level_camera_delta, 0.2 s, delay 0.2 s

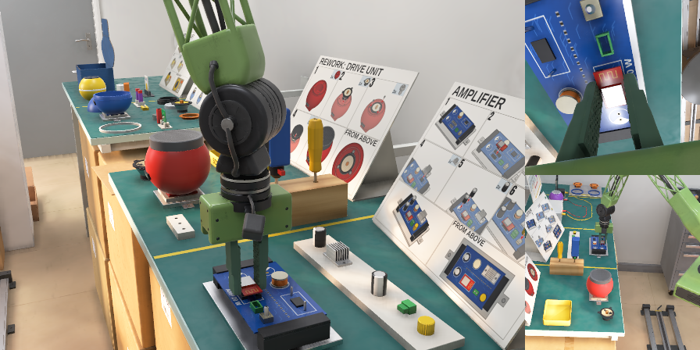R -25 376 654, 0 100 0, -92 0 -39, 25. Base. Camera 1333, 0 31 95, 100 1 0

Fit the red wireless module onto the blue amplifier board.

R500509500500500500492 B500500500
